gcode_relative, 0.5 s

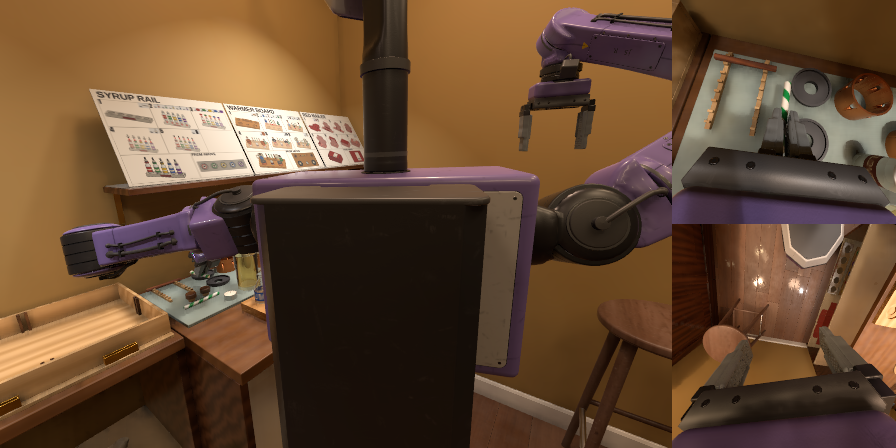R 378 -313 425, 0 0 -100, 0 100 0, 94. L 381 651 67, 24 60 -76, 93 -36 0, 10. Base. Camera -384 -52 428, 93 28 -23, 28 -96 -4

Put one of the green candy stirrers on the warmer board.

T2 G91 G1 X29.1 Y-87.6 Z71.9 A-13.0 B5.5 C-10.3 S0.0
